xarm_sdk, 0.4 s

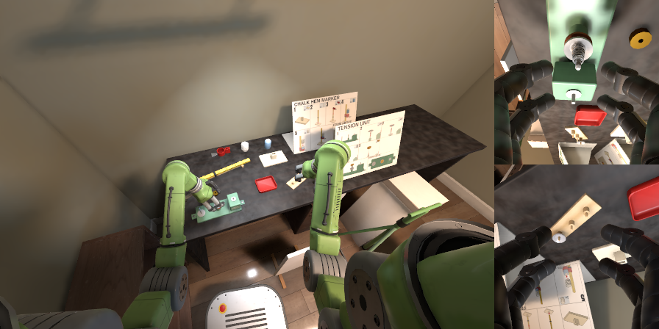R 502 -320 187, 38 -10 -92, 26 96 0, 44, tips 18 -30 147, 18 30 146, -18 30 146, -18 -30 146. L 498 66 100, 9 -39 -92, 97 23 0, 43, tips 18 30 146, 18 -30 146, -18 -30 147, -18 30 146. Base. Head -8 50. Camera 110 -12 781, 64 -9 -77, -14 -99 0
right.set_servo_cartesian([502.1, -320.3, 186.6, 179.8, 23.1, 164.6])
right.set_gripper_position(297)
right.move_thumb(18.4, -30.0, 146.5)
right.move_index(18.4, 30.1, 146.5)
right.move_middle(-18.4, 30.0, 146.5)
right.move_ring(-18.4, -30.0, 146.5)
left.set_servo_cartesian([498.3, 66.3, 99.7, 180.0, 23.5, 103.3])
left.set_gripper_position(293)
left.move_thumb(18.4, 29.9, 146.4)
left.move_index(18.4, -29.6, 146.4)
left.move_middle(-18.4, -29.5, 146.8)
left.move_ring(-18.4, 29.6, 146.2)
base.move(0.0, 0.0, 0.0)
head.move(-8.1, 49.9)

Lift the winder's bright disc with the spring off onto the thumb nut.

right.set_servo_cartesian([501.8, -320.2, 186.8, 179.8, 23.1, 164.6])
right.move_thumb(18.4, -30.5, 146.5)
right.move_index(18.4, 29.7, 147.0)
right.move_middle(-18.4, 29.7, 147.0)
right.move_ring(-18.4, -29.7, 147.0)
left.set_servo_cartesian([500.1, 57.6, 72.6, 180.0, 23.4, 103.4])
left.set_gripper_position(294)
left.move_index(18.4, -29.5, 146.3)
left.move_middle(-18.4, -29.7, 146.8)
left.move_ring(-18.4, 29.8, 146.2)
base.move(-0.1, 0.0, 0.0)
